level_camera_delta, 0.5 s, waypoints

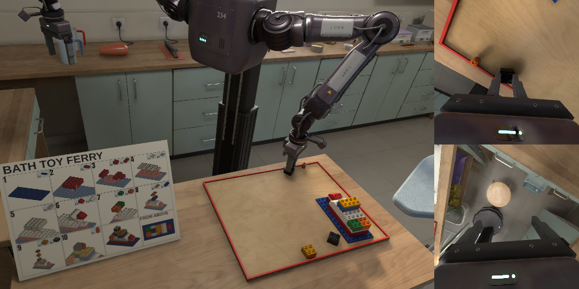R -511 417 1069, 0 100 0, -80 0 61, 110. L 345 738 938, 0 100 0, -62 0 -79, 25. Base. Camera 779, 5 57 82, 100 -8 0

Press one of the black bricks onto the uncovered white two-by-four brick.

R500500500500500500500 L506476489500503500494 B500500500
